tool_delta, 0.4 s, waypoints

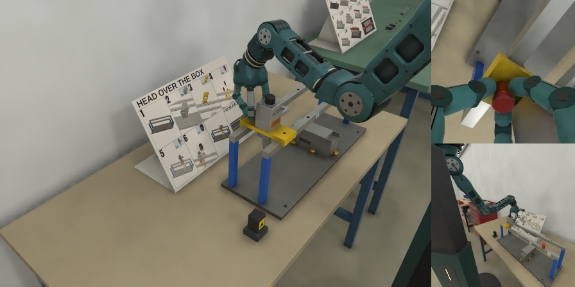R 102 570 923, 8 99 -6, 80 -10 -59, 18, tips 0 -18 153, 14 8 154, -16 9 153. Base. Camera 807, 0 59 81, 100 0 0

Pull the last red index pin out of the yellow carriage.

R500500497500500500482t500517491i478488485m521487486 B500500500
